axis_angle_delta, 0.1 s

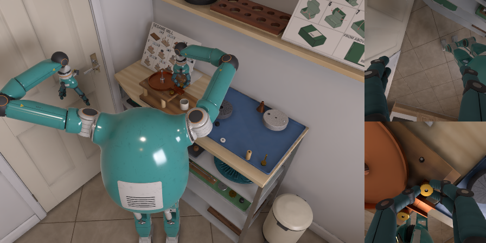R 497 -149 144, 0 0 -100, -1 -100 0, 15, tips 0 -16 144, 12 16 146, -12 16 146. L 251 378 239, 0 -1 -100, -35 -94 1, 126, tips 0 75 145, 12 -74 147, -12 -74 147. Base. Camera -797 -186 1198, 69 2 -73, 2 -100 0

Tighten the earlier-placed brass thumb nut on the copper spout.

right position: 0.1 0.0 0.1; rotation: 0.00 0.00 -1.00 8.0; gripper: 0.0; thumb: 0.0 2.7 -1.4; index: 0.0 -2.1 -0.9; middle: 0.0 -2.3 -1.0
left position: 0.0 0.0 0.0
